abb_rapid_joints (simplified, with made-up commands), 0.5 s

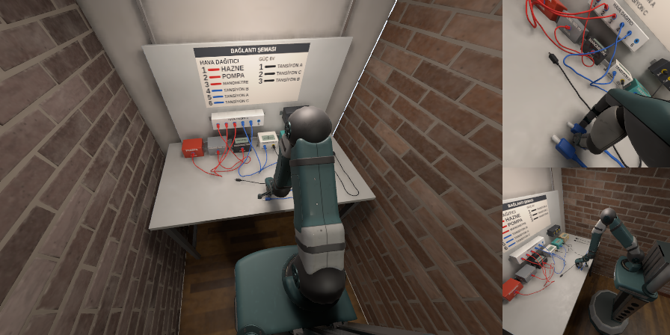R joints 1 42 134 -33 0, 493 11 15, 0 0 -100, 100 -1 0, 5, tips 15 28 124, 17 52 124, 6 43 70. Torso joints 724. Base. Head -7 50. Camera 16 164 811, 64 -8 -77, -12 -99 0
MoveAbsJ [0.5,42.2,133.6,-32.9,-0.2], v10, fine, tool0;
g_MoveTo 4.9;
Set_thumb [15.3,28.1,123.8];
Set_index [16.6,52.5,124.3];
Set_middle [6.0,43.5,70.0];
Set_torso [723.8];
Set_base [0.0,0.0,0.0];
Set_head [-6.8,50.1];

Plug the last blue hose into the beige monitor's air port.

MoveAbsJ [2.2,46.2,137.5,-48.6,22.1], v150, fine, tool0;
g_MoveTo 0.0;
Set_thumb [15.8,37.1,121.8];
Set_index [17.7,44.5,121.3];
Set_middle [6.0,43.5,65.7];
